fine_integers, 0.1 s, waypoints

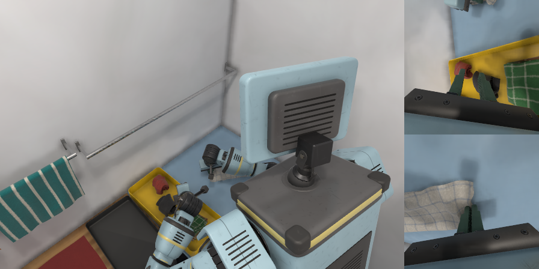R 553 -34 16, 20 -16 -97, 32 94 -9, 4. L 451 193 127, 71 -16 -68, -67 14 -73, 30. Base. Camera -122 456 1099, 60 -39 -70, -52 -85 2
55277,-3360,1629,4604,28754,-1869,366,45086,19346,12717,-15737,19450,-8532,2980,0,0,0

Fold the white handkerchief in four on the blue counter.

55055,-3675,2748,4677,28710,-1158,457,45100,19339,12738,-15724,19411,-8523,2980,-20,18,-7
